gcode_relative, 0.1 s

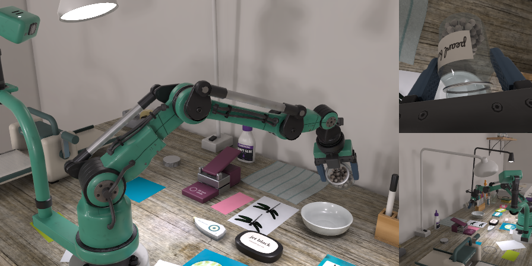R 490 -207 841, 47 -6 -88, 34 -91 24, 59. Camera -388 -565 1294, 70 62 -37, 66 -75 0

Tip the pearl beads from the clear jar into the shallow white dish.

G91 G1 X-0.5 Y0.3 Z-6.2 A2.3 B-5.0 C-0.8 S54.6
